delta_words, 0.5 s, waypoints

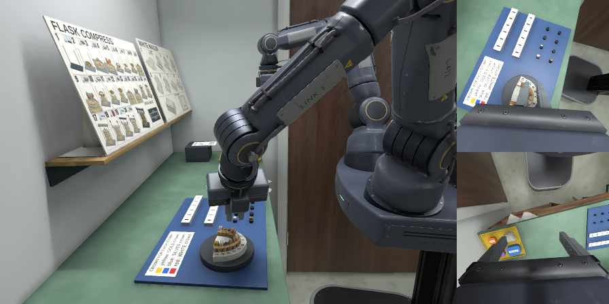R 150 109 1000, 0 100 0, -23 0 -97, 110. L 0 280 499, -6 87 49, 99 0 13, 15. Camera 368, -1 27 96, 100 5 0

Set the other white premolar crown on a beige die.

R right 0 L left 1 down 28 away 99 cw 2
